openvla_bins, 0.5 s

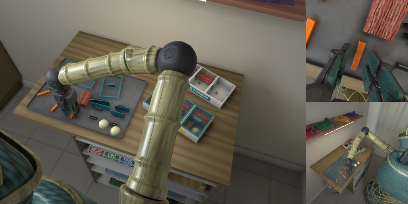R -376 42 1074, -5 59 81, 97 22 -9, 34. Base. Camera 954, 5 -58 -82

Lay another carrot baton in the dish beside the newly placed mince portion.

128 131 132 128 128 128 76 128 128 128
